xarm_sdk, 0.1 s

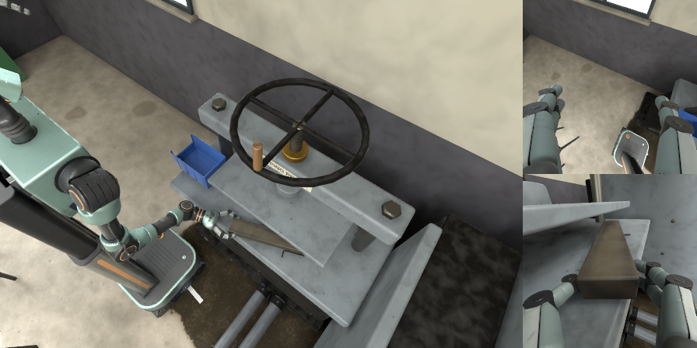R 358 -439 23, 40 -89 -22, -91 -41 0, 64, tips 0 -42 145, 12 39 147, -12 39 147. L 303 487 715, 56 29 -77, 41 -91 -4, 126, tips 0 75 145, 12 -74 147, -12 -74 147. Camera 65 -825 1247, 41 33 -85, 62 -78 0
right.set_servo_cartesian([358.0, -439.3, 22.7, 179.2, -77.1, -65.0])
right.set_gripper_position(429)
right.move_thumb(0.0, -41.9, 145.1)
right.move_index(11.5, 38.9, 147.0)
right.move_middle(-11.5, 38.7, 146.6)
left.set_servo_cartesian([302.7, 486.8, 715.2, -177.3, -39.2, 22.5])
left.set_gripper_position(850)
left.move_thumb(0.0, 75.1, 145.4)
left.move_index(11.5, -74.1, 146.5)
left.move_middle(-11.5, -74.1, 146.5)

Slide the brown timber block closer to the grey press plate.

right.set_servo_cartesian([354.5, -444.4, 22.5, 180.0, -77.0, -67.5])
right.set_gripper_position(330)
right.move_thumb(0.0, -10.3, 137.5)
right.move_index(11.5, 10.5, 140.5)
right.move_middle(-11.5, 12.9, 141.1)
left.set_servo_cartesian([302.5, 486.5, 715.4, -177.2, -39.3, 22.5])
